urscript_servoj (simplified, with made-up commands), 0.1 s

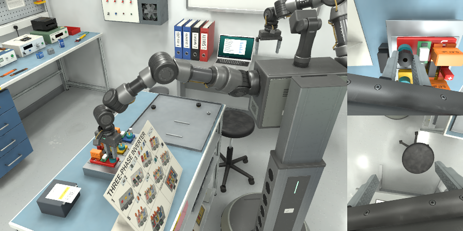R joints 154 -7 -134 95 -28 59 -160, 457 -4 347, 0 0 -100, 0 100 0, 110. L joints 33 122 -117 66 -14 50 32, -89 846 109, 0 0 -100, 54 84 0, 26. Torso joints 715. Base. Camera -1037 593 928, 83 -3 -55, -5 -100 -3
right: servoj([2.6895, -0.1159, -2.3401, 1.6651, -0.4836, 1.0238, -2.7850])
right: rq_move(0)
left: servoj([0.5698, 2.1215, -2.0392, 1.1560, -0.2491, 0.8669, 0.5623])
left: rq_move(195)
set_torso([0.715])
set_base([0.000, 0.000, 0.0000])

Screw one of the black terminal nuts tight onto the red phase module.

right: servoj([2.6923, -0.1180, -2.3378, 1.6625, -0.4845, 1.0280, -2.7834])
left: servoj([0.4802, 2.0982, -2.1136, 1.1692, -0.0150, 0.8620, 0.1970])
left: rq_move(255)
set_torso([0.714])
set_base([0.000, 0.000, 0.0001])
